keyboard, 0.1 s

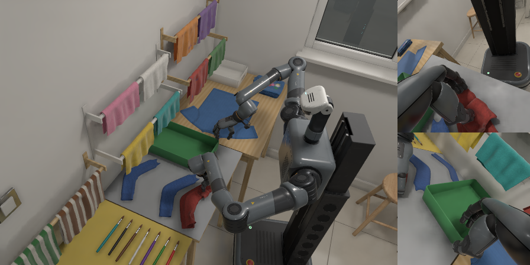R 212 1214 1264, 0 100 0, -100 0 6, 40, tips 17 19 123, 26 75 124, 6 75 124, -15 75 121. L 136 1323 1010, -11 99 -9, -78 -14 -61, 45, tips 17 -17 124, 26 -78 125, 6 -80 125, -15 -79 121. Base. Camera 1346, 5 68 73, 100 -7 0

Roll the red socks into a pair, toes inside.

L> f1 x13 thumb 0 2 0
